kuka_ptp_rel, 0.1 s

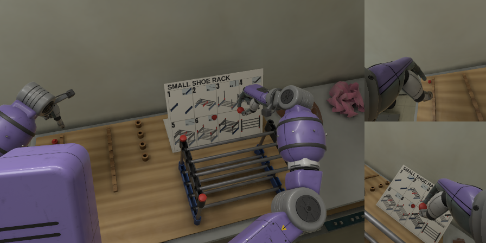R joints 132 76 -84 60 112 -67 -26, 560 -532 298, 18 17 -97, 96 16 21, 8, tips 15 32 124, 15 64 125, 7 45 63, -10 44 55. L joints 125 19 -76 67 58 -91 69, 677 87 270, -2 -9 -100, -92 -40 6, 22, tips 15 -21 124, 15 -73 126, 6 -44 74, -10 -40 65. Torso joints 390. Base. Camera 18 -150 982, 60 -19 -77, -26 -97 3

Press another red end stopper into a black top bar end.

R: PTP_REL {A1 1.04, A2 -0.19, A3 -2.20, A4 -1.64, A5 -3.98, A6 0.26, A7 4.18}
R: GRIP(0.0)
L: PTP_REL {A1 -0.35, A2 -0.07, A3 -0.65, A4 -0.07, A5 -0.63, A6 0.56, A7 -0.75}
L: GRIP(21.5)
SET_torso({t1 2.5})
